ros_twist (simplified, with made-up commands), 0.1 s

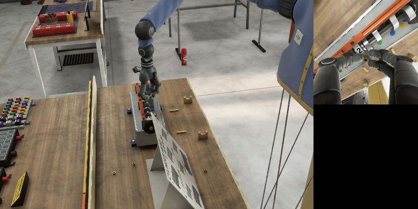R 696 -448 173, 0 -1 -100, -68 -73 0, 11, tips 0 -18 159, 15 16 160, -15 17 160. Base. Camera 873 1090 1081, -12 -84 -52, -98 17 -5

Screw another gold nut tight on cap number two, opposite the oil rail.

twist: {linear: {x: 0.007, y: 0.012, z: -0.001}, angular: {x: -0.02, y: 0.03, z: 1.82}}
gripper: {position: 0.011}
thumb: {thumb_x: 0.000, thumb_y: 0.000, thumb_z: 0.000}
index: {index_x: 0.000, index_y: 0.000, index_z: 0.000}
middle: {middle_x: 0.000, middle_y: 0.000, middle_z: 0.000}
cmd_vel: {linear: {x: 0.000, y: 0.000}, angular: {z: 0.00}}
